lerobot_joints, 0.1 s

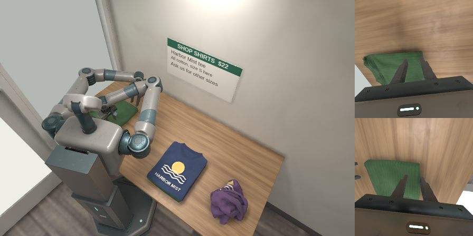R joints 95 -3 -100 124 -103 82 66, 383 117 96, 20 8 -98, -87 47 -14, 43. L joints 91 10 -97 84 -87 97 -127, 600 21 90, -9 21 -97, -37 -91 -16, 43. Torso joints 716. Base. Camera -435 -523 1319, 62 11 -78, 23 -97 4
{"right_j1.pos": 95.4, "right_j2.pos": -2.6, "right_j3.pos": -99.6, "right_j4.pos": 124.0, "right_j5.pos": -103.2, "right_j6.pos": 82.5, "right_j7.pos": 66.0, "right_grip.pos": 34, "left_j1.pos": 90.5, "left_j2.pos": 9.8, "left_j3.pos": -96.6, "left_j4.pos": 84.2, "left_j5.pos": -87.1, "left_j6.pos": 96.6, "left_j7.pos": -127.0, "left_grip.pos": 34, "t1.pos": 716.4, "forward.pos": 0.0, "left.pos": 0.0, "turn_left.pos": 0.0}

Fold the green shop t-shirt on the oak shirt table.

{"right_j1.pos": 93.7, "right_j2.pos": -1.6, "right_j3.pos": -99.4, "right_j4.pos": 125.8, "right_j5.pos": -105.5, "right_j6.pos": 83.9, "right_j7.pos": 79.0, "right_grip.pos": 34, "left_j1.pos": 90.1, "left_j2.pos": 9.6, "left_j3.pos": -96.8, "left_j4.pos": 84.4, "left_j5.pos": -87.4, "left_j6.pos": 96.3, "left_j7.pos": -126.6, "left_grip.pos": 34, "t1.pos": 716.4, "forward.pos": 0.0, "left.pos": 0.2, "turn_left.pos": 0.0}
